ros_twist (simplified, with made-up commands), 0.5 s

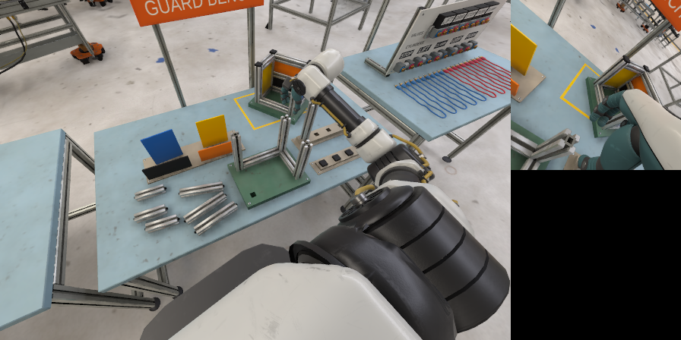R 489 -509 284, 2 -3 -100, 99 -16 3, 49, tips 15 15 124, 23 78 126, 6 79 126, -10 40 66, -22 40 59. Base. Head -35 55. Camera 50 -49 766, 47 -32 -82, -57 -82 0

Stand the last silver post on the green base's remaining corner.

twist: {linear: {x: 0.001, y: -0.039, z: -0.005}, angular: {x: 0.00, y: 0.00, z: 0.00}}
gripper: {position: 0.049}
thumb: {thumb_x: 0.000, thumb_y: 0.000, thumb_z: 0.000}
index: {index_x: 0.000, index_y: 0.000, index_z: 0.000}
middle: {middle_x: 0.000, middle_y: 0.000, middle_z: 0.000}
ring: {ring_x: 0.000, ring_y: 0.000, ring_z: 0.000}
little: {little_x: 0.000, little_y: 0.000, little_z: 0.000}
cmd_vel: {linear: {x: 0.000, y: 0.000}, angular: {z: 0.000}}
head: {pan: 0.00, tilt: 0.00}
